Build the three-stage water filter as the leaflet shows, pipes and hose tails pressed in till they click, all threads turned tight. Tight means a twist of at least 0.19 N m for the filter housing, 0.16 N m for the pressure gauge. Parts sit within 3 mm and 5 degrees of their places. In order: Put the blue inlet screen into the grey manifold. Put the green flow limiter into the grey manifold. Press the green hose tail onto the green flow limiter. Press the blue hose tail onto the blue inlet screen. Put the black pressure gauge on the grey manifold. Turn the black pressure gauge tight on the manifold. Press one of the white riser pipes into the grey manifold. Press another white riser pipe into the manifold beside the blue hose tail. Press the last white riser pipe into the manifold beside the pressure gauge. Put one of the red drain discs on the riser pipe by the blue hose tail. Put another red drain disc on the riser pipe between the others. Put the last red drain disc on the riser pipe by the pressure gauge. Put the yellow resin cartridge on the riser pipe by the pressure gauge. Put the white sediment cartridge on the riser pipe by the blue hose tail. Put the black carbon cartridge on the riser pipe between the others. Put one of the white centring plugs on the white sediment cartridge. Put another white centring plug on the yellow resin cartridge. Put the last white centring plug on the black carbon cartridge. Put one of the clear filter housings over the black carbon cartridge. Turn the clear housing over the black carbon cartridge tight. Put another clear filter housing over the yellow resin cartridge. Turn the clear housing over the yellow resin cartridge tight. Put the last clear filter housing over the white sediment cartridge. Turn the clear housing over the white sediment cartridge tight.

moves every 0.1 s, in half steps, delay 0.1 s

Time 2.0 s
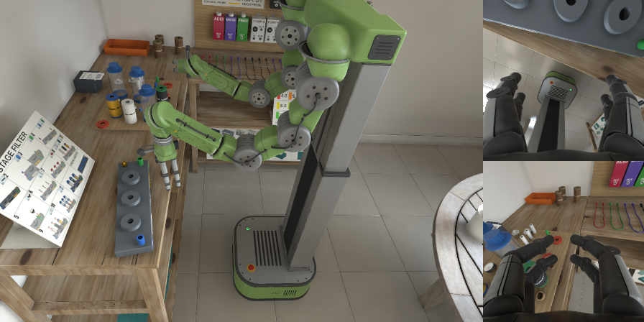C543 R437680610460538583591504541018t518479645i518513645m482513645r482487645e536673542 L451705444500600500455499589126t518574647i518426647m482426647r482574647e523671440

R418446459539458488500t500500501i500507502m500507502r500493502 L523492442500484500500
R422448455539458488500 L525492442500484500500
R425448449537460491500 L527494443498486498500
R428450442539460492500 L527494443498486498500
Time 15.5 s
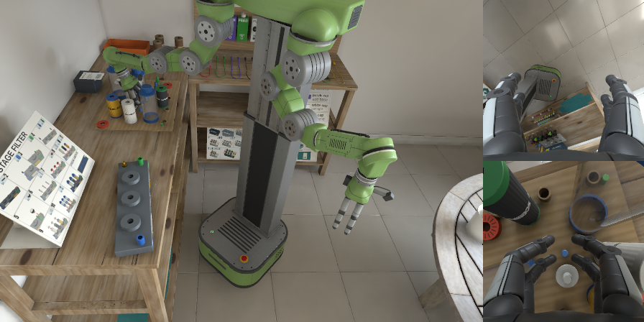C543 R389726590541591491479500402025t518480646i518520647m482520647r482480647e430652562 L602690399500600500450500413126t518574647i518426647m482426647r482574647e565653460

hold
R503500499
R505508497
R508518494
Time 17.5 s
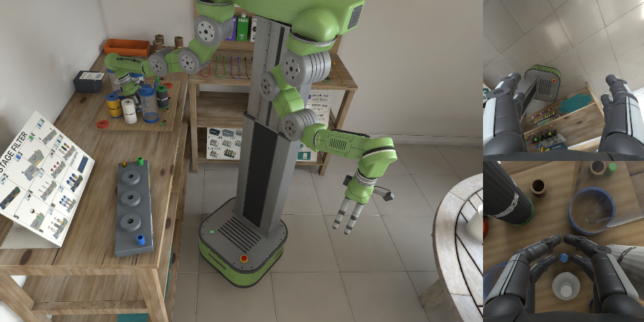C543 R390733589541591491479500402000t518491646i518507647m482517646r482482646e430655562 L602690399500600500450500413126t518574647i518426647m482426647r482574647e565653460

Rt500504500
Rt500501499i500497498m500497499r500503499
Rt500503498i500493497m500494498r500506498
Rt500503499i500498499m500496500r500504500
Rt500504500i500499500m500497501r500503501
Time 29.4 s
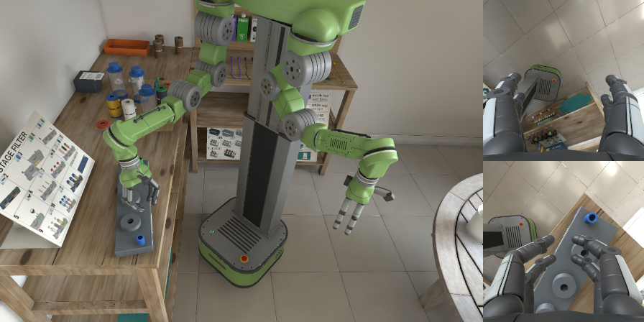C543 R437708414520596478429499430025t518480646i518521647m482520647r482480646e462651493 L603690399500600500450500413126t518574647i518426647m482426647r482574647e565653461

R494490551510502503500
R497494535508502502500
R498496520
hold
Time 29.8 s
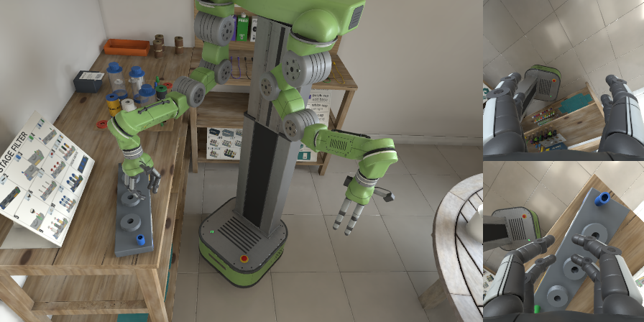C543 R436706424517597483427501431025t518480646i518521647m482520647r482480646e465652500 L602690398500600500450500413126t518574647i518426647m482426647r482574647e565653461

R501498504
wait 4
R499500502
hold
hold
hold
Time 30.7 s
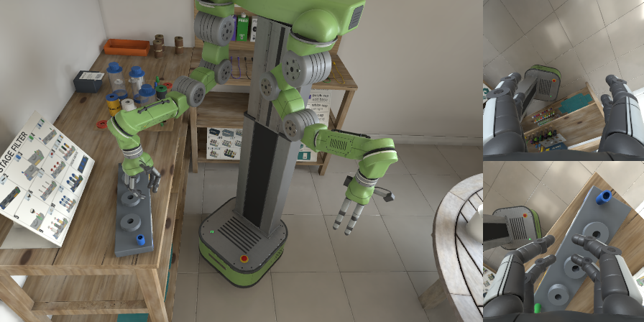C543 R436706424517597484427501431025t518480646i518521647m482520647r482480646e465651500 L603690398500600500450500413126t518574647i518426647m482426647r482574647e565653461

R501492503e499494497 L501492503e500496500
R501482503e499484497 L501480503e500484500
R499476502e499478497 L501476503e500478500
R499484502e499484497 L499484504e500486500
hold
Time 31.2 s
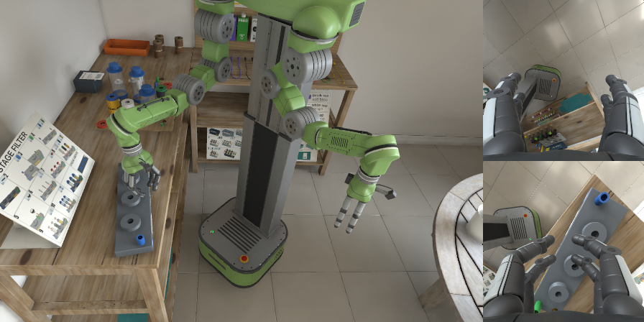C543 R436703424517597484427501431025t518480646i518521647m482520647r482480646e465648500 L603687398500600500450500413126t518574647i518426647m482426647r482574647e565650460

hold
hold
hold
B500499497
R501498504 B498497487
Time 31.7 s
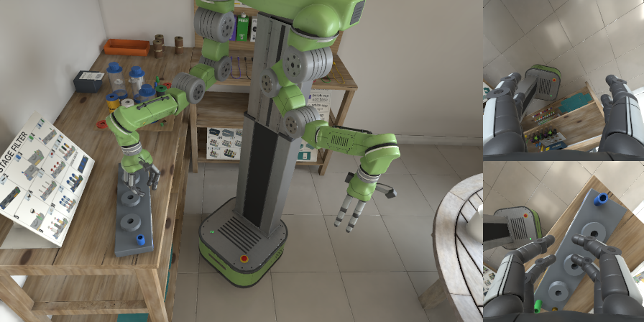C543 R435703424517597484427501431025t518480646i518521647m482520647r482480646e465648500 L602686398500600500450500413126t518574647i518426647m482426647r482574647e565649461

B496494474
B494491461
B493488450
B491486440
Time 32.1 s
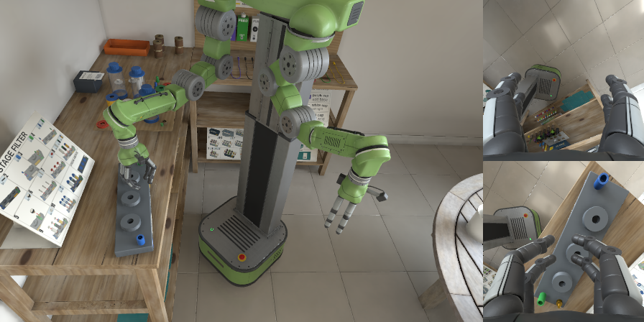C543 R427703437515597483421501438025t518480646i518521647m482520647r482480646e462648513 L591686396500600500442500418126t518574647i518426647m482426647r482574647e557649462

B490484433
L502498502 B489483428
B488483425
B488484426
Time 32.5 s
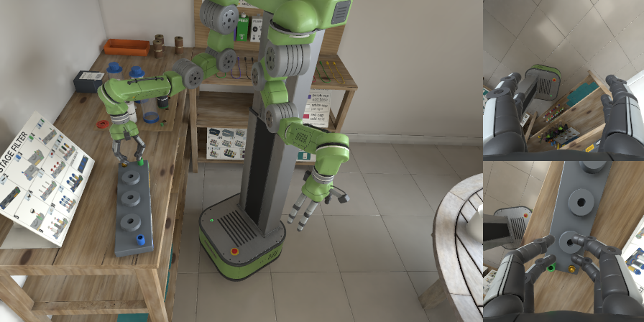C543 R410703470512597480410501456025t518480646i518521647m482520647r482480646e461648537 L562686396500600500427500432126t518574647i518426647m482426647r482574647e543649467

B489484429
B490485433
B491486440
B492488450
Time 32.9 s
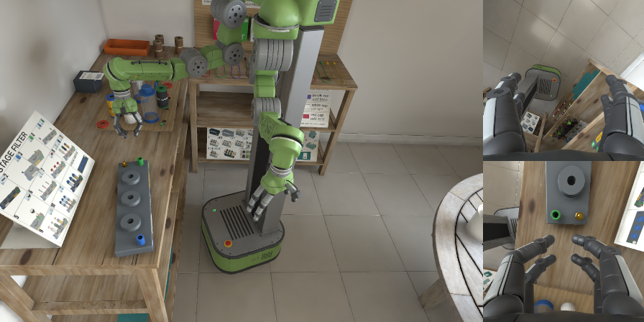C543 R402702502507597478404501474025t518480646i518521647m482520647r482480646e464648555 L538686400500600500415500447126t518574647i518426647m482426647r482574647e534649472

B494491461
B496494473
B498497486
hold
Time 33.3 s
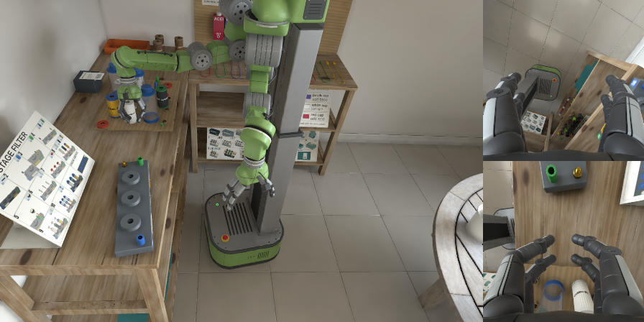C543 R400703525504597477401501486025t518480646i518521647m482520647r482480646e469648569 L521686407500600500409500459126t518574647i518426647m482426647r482574647e527649478

hold
hold
hold
hold
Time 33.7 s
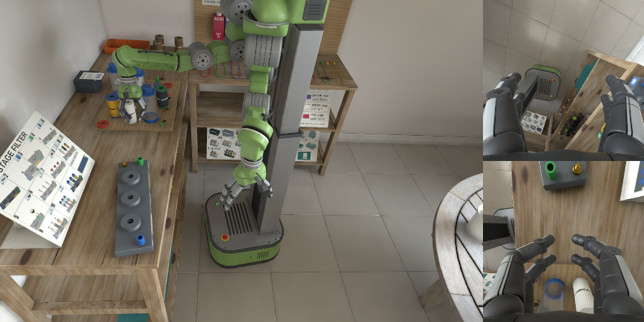C543 R400703524504597477401501486025t518480646i518521647m482520647r482480646e468648569 L521686406500600500409500459126t518574647i518426647m482426647r482574647e527649478

hold
R506500513
R512502524
R520504544503502501500
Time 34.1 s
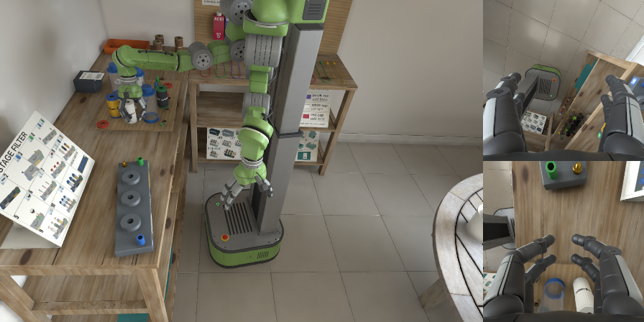C543 R401703526504597477401501486025t518480646i518521647m482520647r482480646e470648570 L521686406500600500409500459126t518574647i518426647m482426647r482574647e527649478

R532510561506502500500
R539522571511502501500
R544534574514502504500
R547548569514504504500
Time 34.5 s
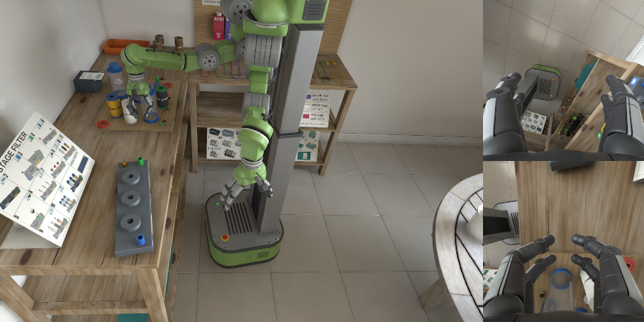C543 R408707539503598483401500488025t518480646i518521647m482520647r482480646e481652576 L521686406500600500409500459126t518574647i518426647m482426647r482574647e527649478

R546558559514504504500
R542560547513504502500
R536554541513506500500
R529546533510506499500
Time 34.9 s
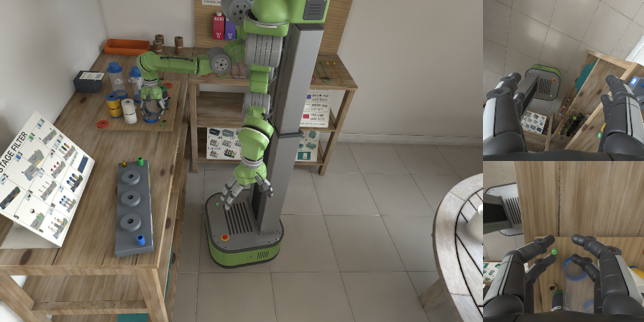C543 R417719552500600492400499491025t518480646i518521647m482520647r482480646e491657580 L521686406500600500409500459126t518574647i518426647m482426647r482574647e527649478

R520538523506504498500
R512526513
R506514505
R503506501
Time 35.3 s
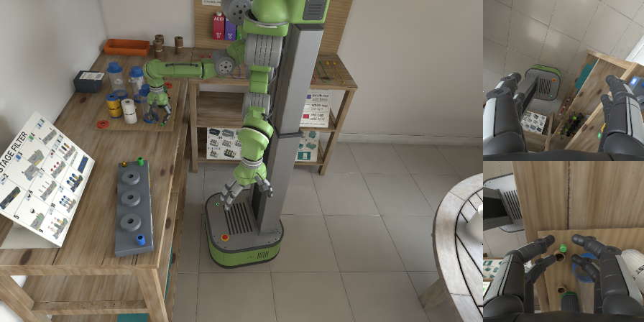C543 R420726556500600496400500494025t518480646i518521647m482520647r482480646e494659581 L521686406500600500409500459126t518574647i518426647m482426647r482574647e527649478

R503504501
hold
R501500502
hold
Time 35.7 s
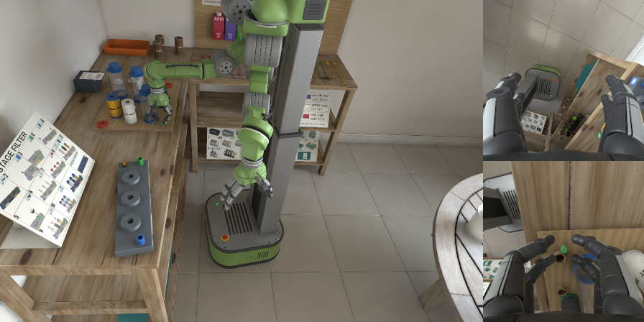C543 R420727556500600496400500494025t518480646i518521647m482520647r482480646e494660581 L521686406500600500409500459126t518574647i518426647m482426647r482574647e527649478

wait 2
R500510500503500501500
R500522500
R501528502
R503530501t500502500i500498500m500498500r500502500
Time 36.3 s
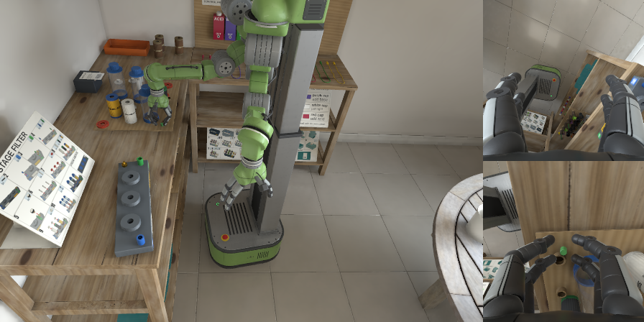C543 R420729556500600497400500494025t518480646i518521647m482520647r482480646e493660581 L521686406500600500409500459126t518574647i518426647m482426647r482574647e527649478

R503524501t500503499i500493498m500494498r500505499
R501514502t500501500i500498500m500499500r500502500
R501506502t500504499i500493498m500494498r500506498
Rt500500501i500502501m500502501r500499501
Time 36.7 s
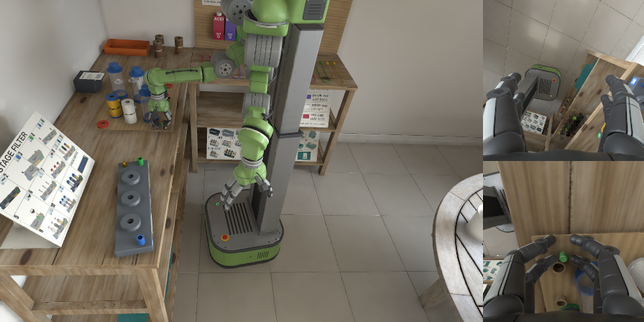C543 R420735556500600497400500494019t518482646i518517646m482517646r482483646e493662580 L521686406500600500409500459126t518574647i518426647m482426647r482574647e527649478

hold
Rt500501501i500499501m500500501r500500501
R501498502500502500500t500505500i500495500m500496500r500505500
Rm500495500
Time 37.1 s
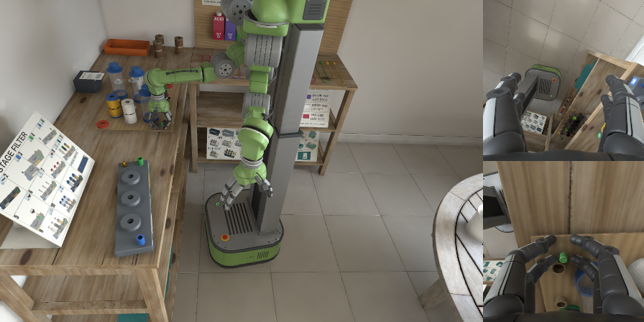C543 R420735556500600497400500494017t518483647i518516647m482517647r482483647e493662580 L521686406500600500409500459126t518574647i518426647m482426647r482574647e527649478

Rt500505500i500495500m500495500r500505500
Rt500505500i500495500m500498500r500502500
R503500501t500505500i500495500m500501500r500500499
Rt500505500i500495500m500501500r500500499
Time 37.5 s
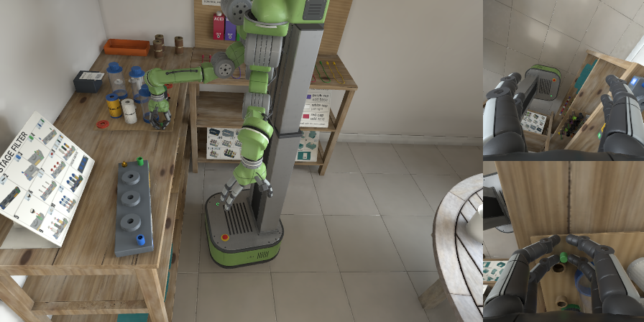C543 R420735556500600497400500495006t518489647i518511647m482514647r482486647e493662580 L521686406500600500409500459126t518574647i518426647m482426647r482574647e527649478

Rt500505500i500495500
Rt500502498i500495497m500493497r500506498
Rt500506496i500489494m500486494r500513495
Rt500501498i500497497m500493498r500506498
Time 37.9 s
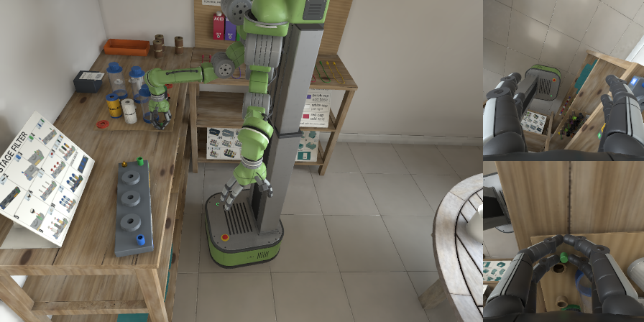C543 R420735556500600497400500495000t518493646i518506646m482514646r482487646e493662580 L521686406500600500409500459126t518574647i518426647m482426647r482574647e527649478

Ri500498499m500495499r500505499
hold
hold
hold
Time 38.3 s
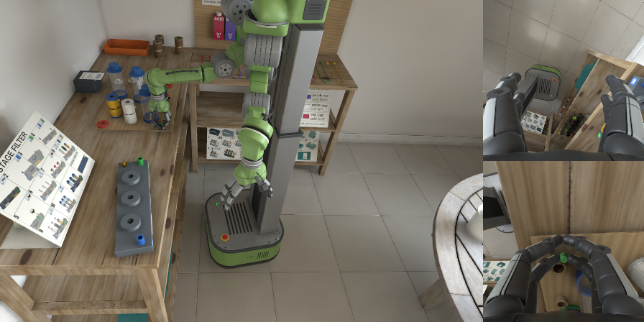C543 R420735556500600497400500495000t518493646i518506646m482513647r482487646e493662580 L521686406500600500409500459126t518574647i518426647m482426647r482574647e527649478

R500486500
R501470497
R501446489
R500424479499498503500
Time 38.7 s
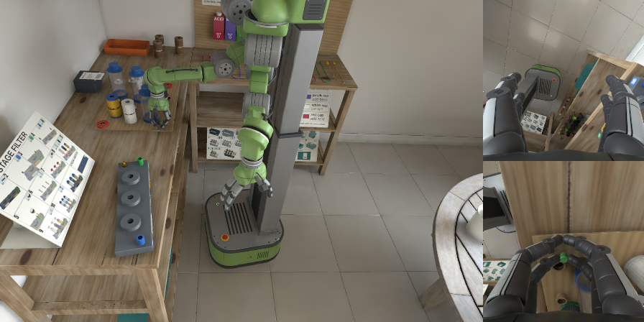C543 R420732555500600497400500495000t518493646i518506646m482513647r482487647e493661580 L521686406500600500409500459126t518574647i518426647m482426647r482574647e527649478

R497412463
R497410451e481472485
R495418437500502500500e472480477
R490430423500504500500e464482472
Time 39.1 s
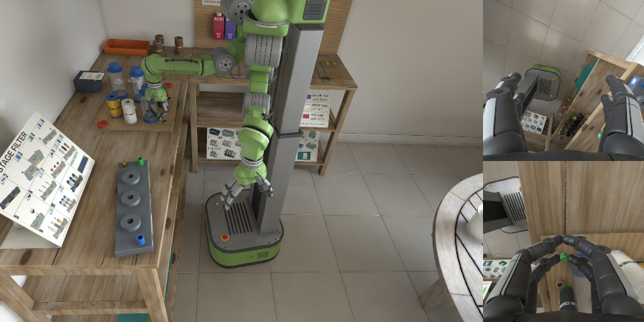C543 R419712546498600497400498494000t518493646i518506646m482513647r482487647e491655578 L521686406500600500409500459126t518574647i518426647m482426647r482574647e527649478

R489450411497506499500
R488468403497506497500
R491482398499504498500
R492494396500504500500
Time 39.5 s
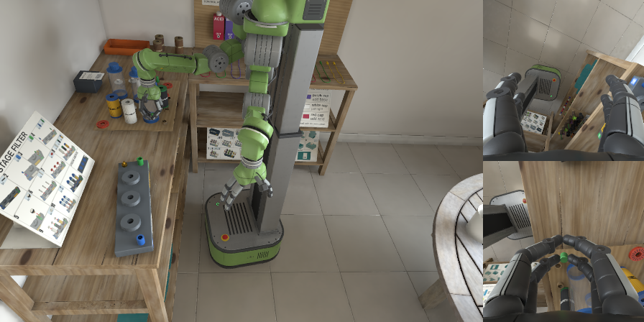C543 R417703529499600496400499498000t518493646i518506646m482513647r482487647e483651571 L521686406500600500409500459126t518574647i518426647m482426647r482574647e527649478

R492502396
R493508397
R493518399498502501500
R492526402
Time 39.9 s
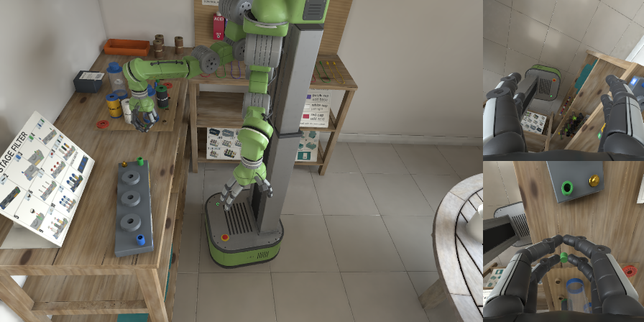C543 R415703506499600497400499500000t518493646i518506646m482513647r482487647e474646558 L521686406500600500409500459126t518574647i518426647m482426647r482574647e527649478

R492532408498502501500e467494437
R491536419498504501500
R493538439
R495534458
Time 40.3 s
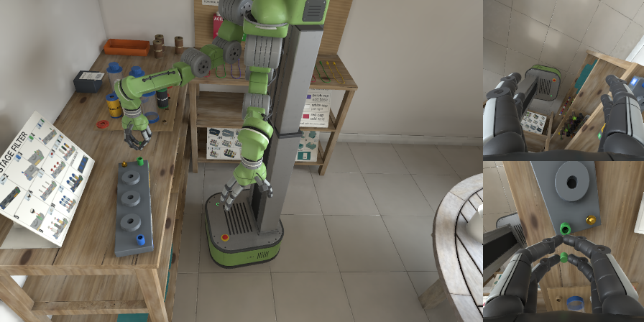C543 R414710485501600498400501502000t518493646i518506646m482513647r482487647e466644543 L521686406500600500409500459126t518574647i518426647m482426647r482574647e527650478

R499528477
R499518492
R500512500
R501506502498502501500
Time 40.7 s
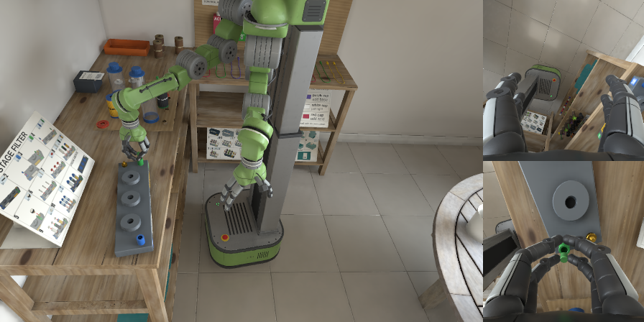C543 R413716478500600498400500502000t518493646i518506646m482513647r482487647e464643537 L521686406500600500409500459126t518574647i518426647m482426647r482574647e527650478

R501506504
R501506504
hold
R501500502
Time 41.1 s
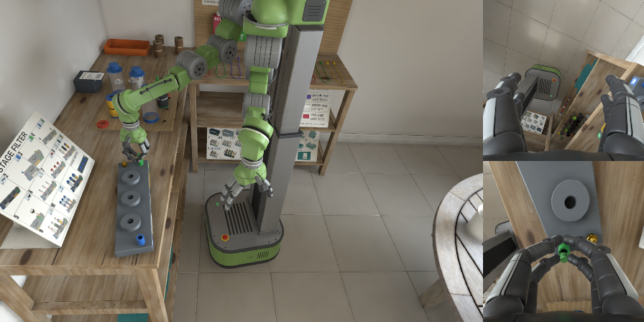C543 R413718478500600497400500503000t518493646i518506646m482513647r482487647e464643537 L521686406500600500409500459126t518574647i518426647m482426647r482574647e527650478

R503500501
R503500503
hold
R501500502
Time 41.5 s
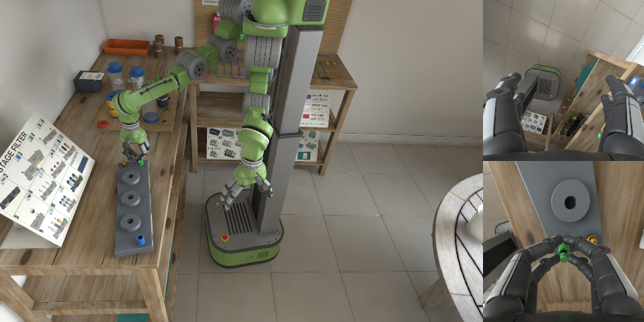C543 R413718478500600497400500503000t518493646i518506646m482513647r482487647e464644537 L521686406500600500409500459126t518574647i518426647m482426647r482574647e527650478

hold
hold
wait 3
R502498506
hold
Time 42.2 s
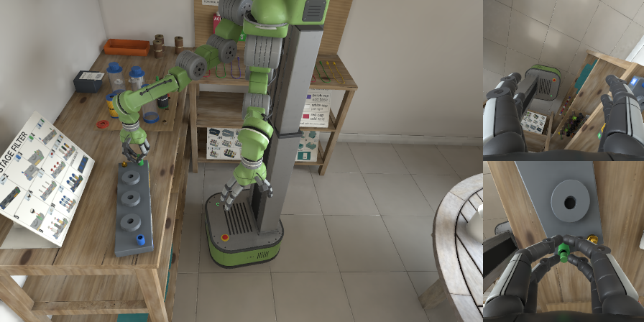C543 R413718478500600497400500503000t518493646i518506646m482513647r482487647e464644537 L521686406500600500409500459126t518574647i518426647m482426647r482574647e527650478

hold
R503496501
hold
hold
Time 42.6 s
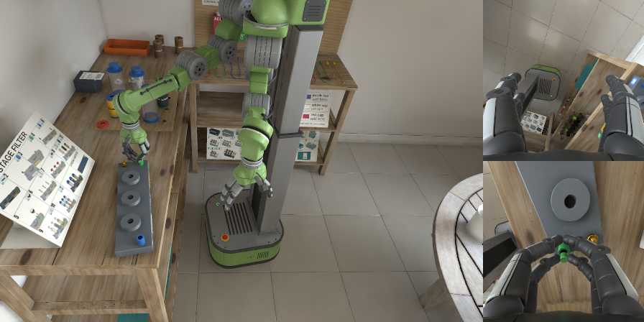C543 R413718478500600497400500503000t518493646i518506646m482513647r482487647e464644538 L521686406500600500409500459126t518574647i518426647m482426647r482574647e527650478

R501502502
hold
R501502504
hold
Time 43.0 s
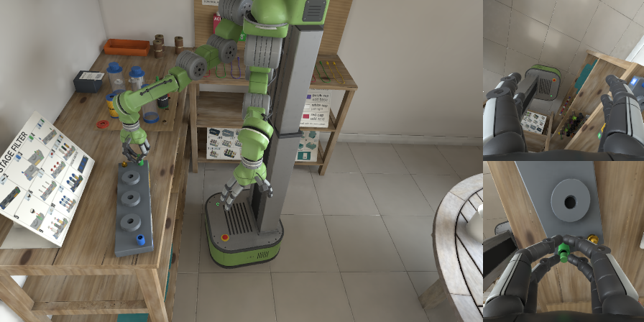C543 R413719478500600497400500503000t518493646i518506646m482513647r482487647e464644537 L521686406500600500409500459126t518574647i518426647m482426647r482574647e527650478

hold
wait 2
R501500504
R501502504498498501500
R501504504
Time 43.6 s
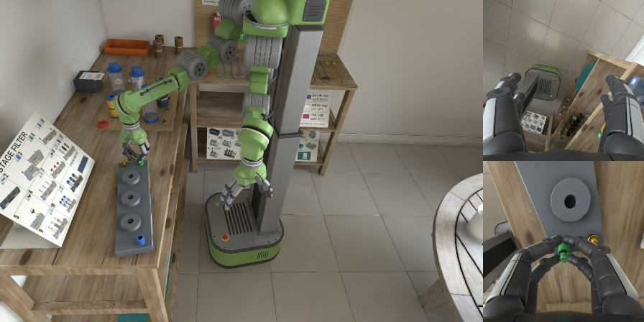C543 R413719478500600497400500503000t518493646i518506646m482513647r482487647e464644538 L521686406500600500409500459126t518574647i518426647m482426647r482574647e527650478

R501504504
R501506504
R501506502
hold
